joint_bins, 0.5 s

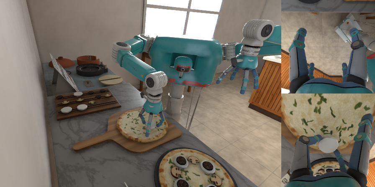R joints 85 31 -82 71 92 -80 -34, 539 -113 927, 0 -1 -100, 0 100 -1, 49, tips 0 -31 123, 92 0 112, 0 32 123, -92 0 112. L joints 98 63 -70 103 -70 98 -27, 435 217 1137, 0 0 -100, 0 -100 0, 126, tips 0 73 123, 73 0 123, 0 -73 123, -73 0 123. Torso joints 466. Base. Camera 1115 -53 1375, -87 -18 -46, -23 97 6

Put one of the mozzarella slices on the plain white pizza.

120 122 121 122 125 139 127 70 128 128 128 128 128 128 128 129 128 128 128 128 127 128 128 128 127 127 128 255 128 128 128 128 128 128 128 128 128 128 128 128 129 128 128 128
